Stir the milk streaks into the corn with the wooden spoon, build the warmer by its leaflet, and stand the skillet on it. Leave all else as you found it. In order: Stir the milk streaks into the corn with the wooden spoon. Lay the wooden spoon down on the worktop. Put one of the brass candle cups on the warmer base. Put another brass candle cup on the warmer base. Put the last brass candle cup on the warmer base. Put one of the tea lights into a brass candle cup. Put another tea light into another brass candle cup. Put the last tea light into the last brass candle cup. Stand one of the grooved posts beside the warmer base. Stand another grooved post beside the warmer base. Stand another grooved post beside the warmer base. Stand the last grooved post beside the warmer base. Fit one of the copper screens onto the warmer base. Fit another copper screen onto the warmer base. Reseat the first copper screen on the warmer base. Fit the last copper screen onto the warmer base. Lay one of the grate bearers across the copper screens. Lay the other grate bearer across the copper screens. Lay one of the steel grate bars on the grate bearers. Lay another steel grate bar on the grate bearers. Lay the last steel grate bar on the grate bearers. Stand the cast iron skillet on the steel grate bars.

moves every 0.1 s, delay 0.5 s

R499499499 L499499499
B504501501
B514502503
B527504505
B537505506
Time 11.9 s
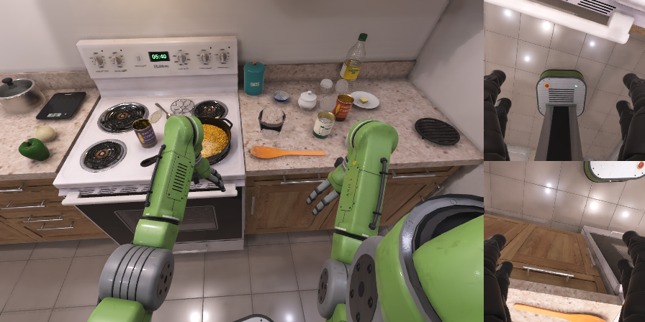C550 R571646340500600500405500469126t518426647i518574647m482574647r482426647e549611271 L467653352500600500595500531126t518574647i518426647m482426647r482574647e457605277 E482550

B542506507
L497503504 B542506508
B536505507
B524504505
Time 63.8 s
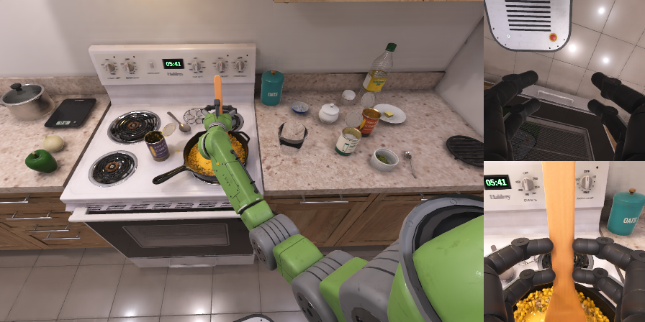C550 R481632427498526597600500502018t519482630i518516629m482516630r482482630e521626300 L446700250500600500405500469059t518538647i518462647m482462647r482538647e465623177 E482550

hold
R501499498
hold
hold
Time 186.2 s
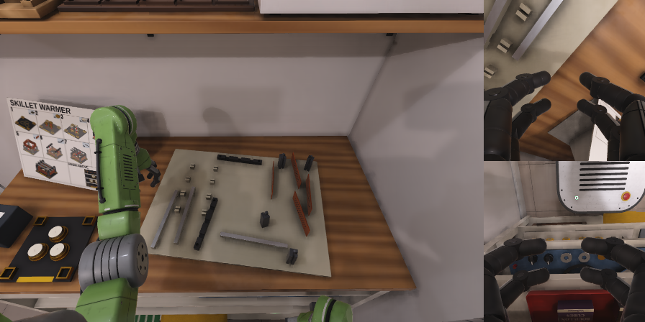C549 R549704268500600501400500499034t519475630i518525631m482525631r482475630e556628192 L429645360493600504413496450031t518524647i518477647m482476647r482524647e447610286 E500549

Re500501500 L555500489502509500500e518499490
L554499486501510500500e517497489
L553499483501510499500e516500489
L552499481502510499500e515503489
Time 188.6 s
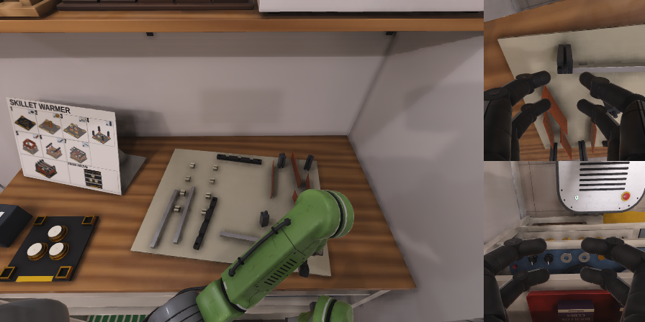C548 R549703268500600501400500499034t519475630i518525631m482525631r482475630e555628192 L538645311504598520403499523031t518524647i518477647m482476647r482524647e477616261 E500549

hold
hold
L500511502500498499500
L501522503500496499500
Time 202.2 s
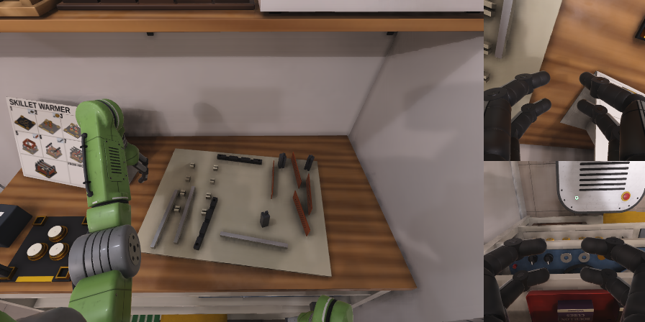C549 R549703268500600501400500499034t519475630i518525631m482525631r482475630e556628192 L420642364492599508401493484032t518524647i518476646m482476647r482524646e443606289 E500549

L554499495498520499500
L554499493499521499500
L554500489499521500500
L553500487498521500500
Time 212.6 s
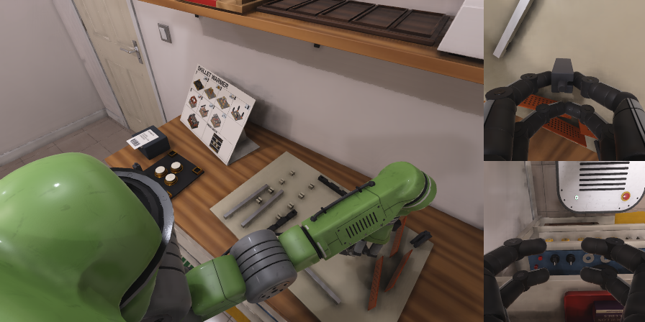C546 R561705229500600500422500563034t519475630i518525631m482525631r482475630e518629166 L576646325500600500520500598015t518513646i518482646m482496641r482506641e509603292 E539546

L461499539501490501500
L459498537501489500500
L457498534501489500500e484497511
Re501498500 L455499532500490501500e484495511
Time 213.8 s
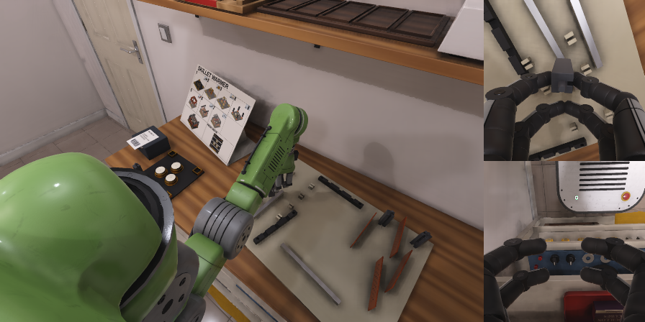C546 R561705229501600500422500563034t519475630i518525631m482525631r482475630e518629166 L526647375499600500474500596015t518513646i518482646m482496642r482506643e490603309 E539546

L446499509500490500500e481500504
L445498507500490501500e481499503
L445498503500489501500e481499502
L445498500500489501500e481498499
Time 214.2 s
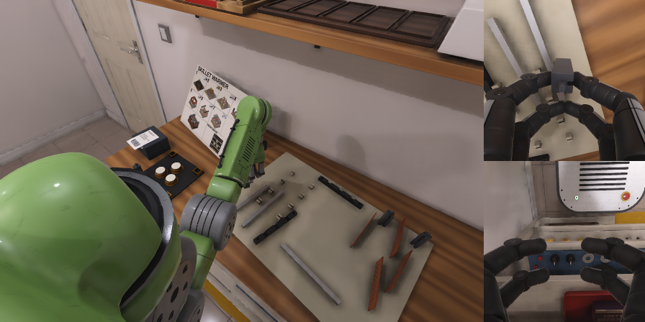C546 R561705229501600500422500563034t519475630i518525631m482525631r482475630e518629166 L503647383499600500458499591015t518513646i518482646m482496642r482506643e482603311 E539546

Re500500500 L446499497500490501500e481497498
L446499495500490501500
L445499492500489501500
L446498489500489501500
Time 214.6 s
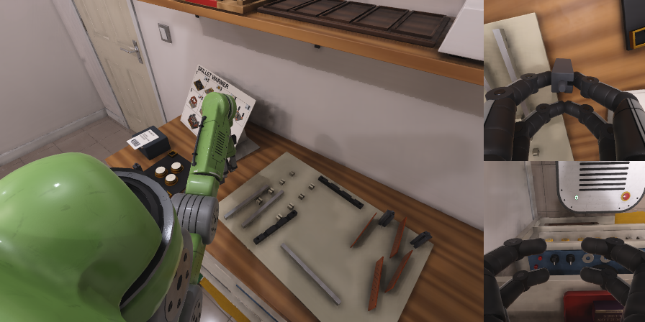C546 R561705229501600500422500563034t519475630i518525631m482525631r482475630e518629166 L480647387500600500445500583015t518513646i518482646m482496642r482506643e473602313 E539546

L451503487500490501500
L457510487500492501500
L471516490500494501500
L486518494
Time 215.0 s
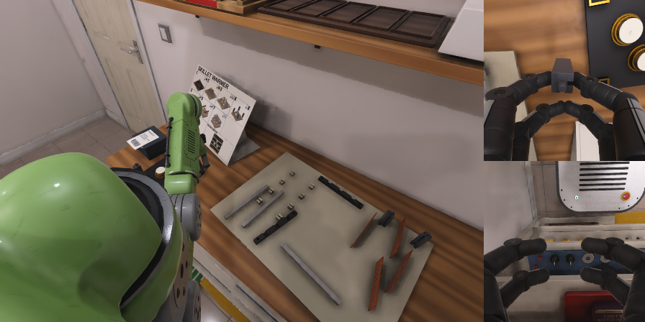C546 R561705229501600500422500563034t519475630i518525631m482525631r482475630e518629166 L456647386500600500432500573015t518513646i518482646m482496642r482506643e465602312 E539546

L496513497500499501500
hold
hold
hold
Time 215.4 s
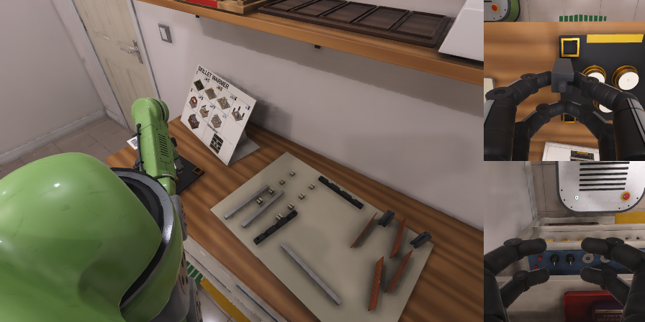C546 R561705229501600500422500563034t519475630i518525631m482525631r482475630e519629166 L436650381500600500423500563015t518513646i518482646m482496642r482506643e459604310 E539546

hold
hold
hold
L502498499
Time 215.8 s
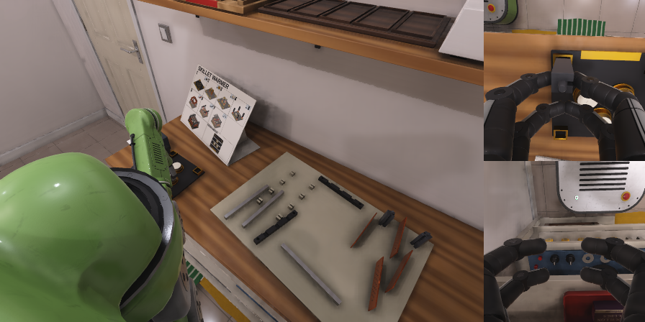C546 R561705229501600500422500563034t519475630i518525631m482525631r482475630e518629166 L433655380499600499422500562015t518513646i518482646m482496642r482506643e459607309 E539546

hold
hold
hold
L501501498
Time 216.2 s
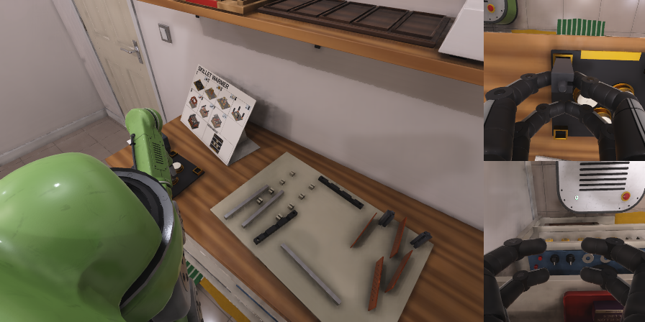C546 R561705229501600500422500563034t519475630i518525631m482525631r482475630e519629166 L433655381499600500422499562015t518513646i518482646m482496642r482506643e459607309 E539546

L501503498499499500500
L501504499
L500504499
L500504499
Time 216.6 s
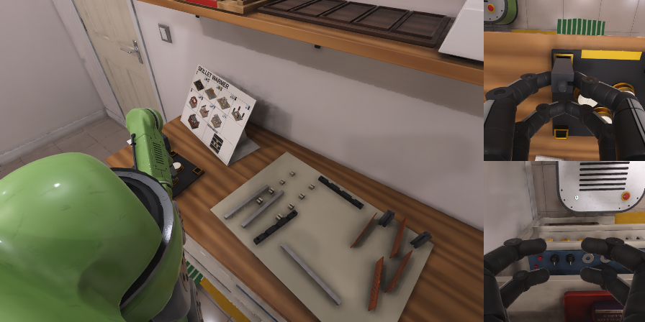C546 R561705229501600500422500563034t519475630i518525631m482525631r482475630e519629166 L434655381499600500422499562015t518513646i518482646m482496642r482506643e459607309 E539546

L501504499
L501505499
L501505499
hold
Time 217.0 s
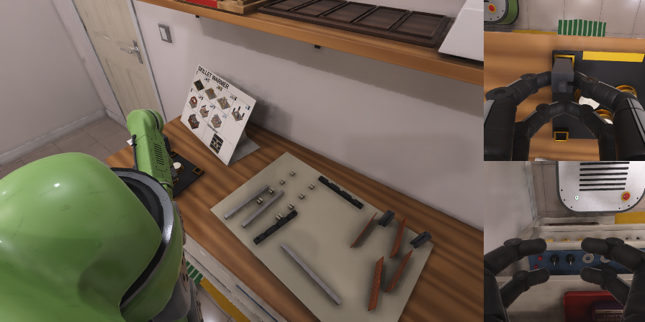C546 R561705229501600500422500563034t519475630i518525631m482525631r482475630e519629166 L434657380499600499421500561015t518513646i518482646m482496642r482506643e459607309 E539546

L501499498
hold
hold
L501499499t500480490i500531485m500520488r500480488
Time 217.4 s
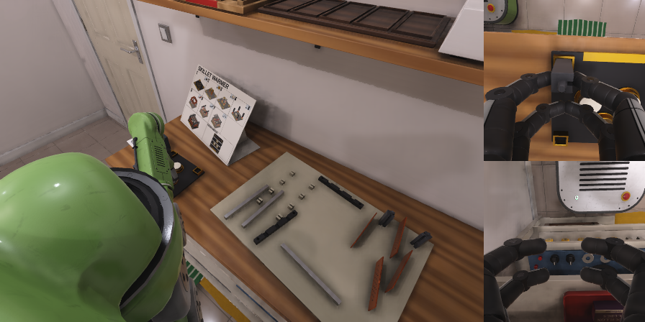C546 R561705229501600500422500563034t519475630i518525631m482525631r482475630e519629166 L434659380499600499421500561015t518513646i518482646m482496642r482506643e459609309 E539546

Lt500493498i500511497m500507497r500493497
Lt500501500i500499500m500499500r500501500
Lt500501500
Lt500501500i500499500m500499500r500501500
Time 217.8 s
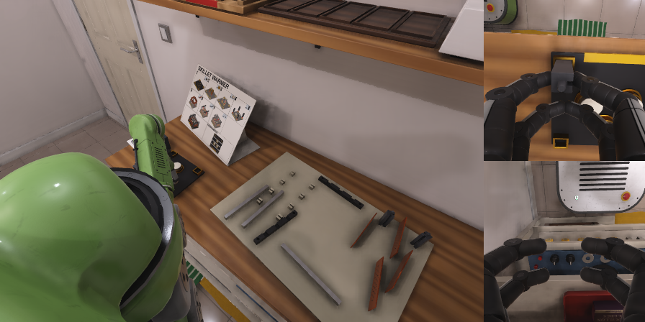C546 R561705229501600500422500563034t519475630i518525631m482525631r482475630e519629166 L434660380499600499421500561015t518513646i518482646m482496642r482506643e459609309 E539546

Lt500502500i500499500m500498500r500501500
Lt500506500i500495500m500492501r500507501
Lt500508499i500493499m500488502r500511502
Lt500506499i500496499m500488502r500511502
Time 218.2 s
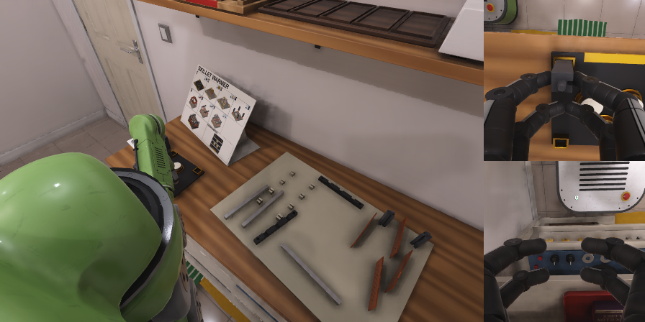C546 R561705229501600500422500563034t519475630i518525631m482525631r482475630e519629166 L434660380499600499421500561019t518515647i518480647m482494643r482508643e459609309 E539546

Lt500502500i500499500m500491503r500508502
Li500503500m500494502r500505501
Lr500503501
hold
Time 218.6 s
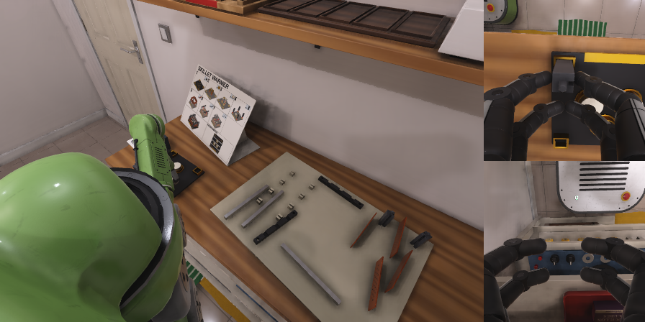C546 R561705229501600500422500563034t519475630i518525631m482525631r482475630e519629166 L434660380499600499421500561026t518519647i518477647m482490643r482511644e459609309 E539546

Lm500499500
Lm500499500
L500497499r500501500
L500486499
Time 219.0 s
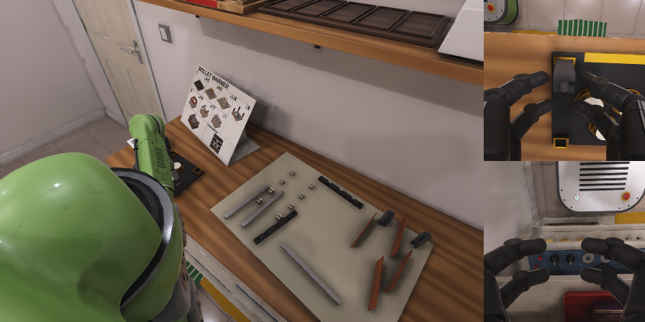C546 R561705229501600500422500563034t519475630i518525631m482525631r482475630e519629166 L434660380499600499421500561032t518523647i518475646m482479646r482521646e459609309 E539546

L502473500t500501500i500499500m500499500r500502500
L507469503501500501500
L513473508m500499500
L524483515501500501500
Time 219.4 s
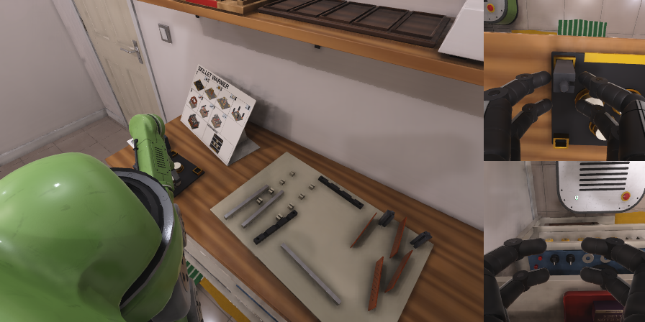C546 R561705229501600500422500563034t519475630i518525631m482525631r482475630e519629166 L434660380499600499421500561030t518523647i518477646m482478646r482522646e459609309 E539546

L535492522502500501500
L542498525503499502500
L546499524503499502500
L549499522504499501500
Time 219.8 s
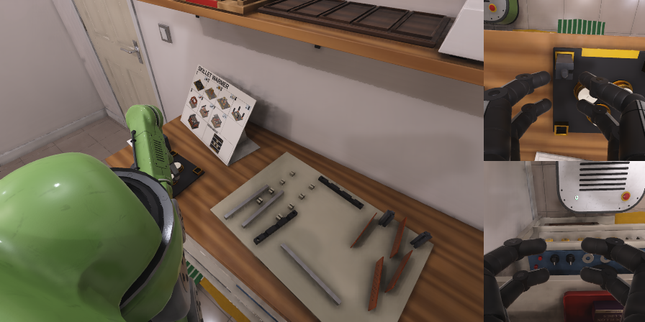C546 R561705229501600500422500563034t519475630i518525631m482525631r482475630e519629166 L436649382498600500421499561031t518524647i518476646m482477646r482524646e460603311 E539546

L550499520504500500500e519501511
L551499517504500500500e520500509
L553499515505499500500e521500507
Re500502501 L554499512505499500500e522503507
